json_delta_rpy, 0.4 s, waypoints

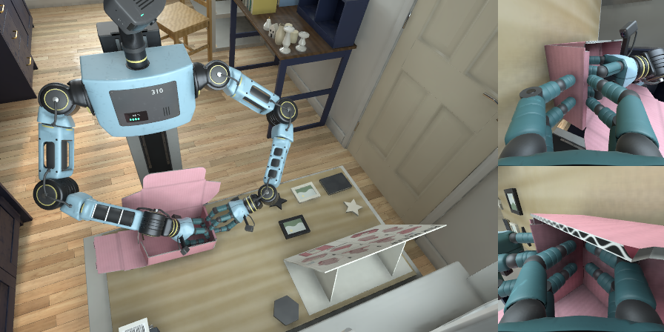R 428 77 42, -1 67 -75, 1 -75 -67, 11, tips 19 -14 131, 19 14 131, -19 14 131, -19 -13 131. L 422 116 78, 1 -92 -38, 1 -38 92, 14, tips 19 15 130, 19 -15 130, -19 -15 130, -19 15 130. Base. Camera 934 -27 1051, -57 29 -77, 36 93 8

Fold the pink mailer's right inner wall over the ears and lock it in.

{"right": {"position": {"x": -0.3, "y": 13.0, "z": -2.4}, "rotation": {"roll": 0.0, "pitch": -0.2, "yaw": -0.1}, "grip": 0.12, "thumb": {"thumb_x": 0.0, "thumb_y": -0.5, "thumb_z": 0.9}, "index": {"index_x": 0.0, "index_y": 0.8, "index_z": 0.6}, "middle": {"middle_x": 0.0, "middle_y": 0.7, "middle_z": 0.3}, "ring": {"ring_x": 0.0, "ring_y": -2.7, "ring_z": 0.5}}, "left": {"position": {"x": -0.5, "y": 0.2, "z": 3.0}, "rotation": {"roll": -1.5, "pitch": -0.3, "yaw": 0.0}, "grip": 0.09, "thumb": {"thumb_x": 0.0, "thumb_y": 0.2, "thumb_z": 0.5}, "index": {"index_x": 0.0, "index_y": 0.2, "index_z": 0.9}, "middle": {"middle_x": 0.0, "middle_y": 0.6, "middle_z": 0.7}, "ring": {"ring_x": 0.0, "ring_y": -0.4, "ring_z": 0.8}}}
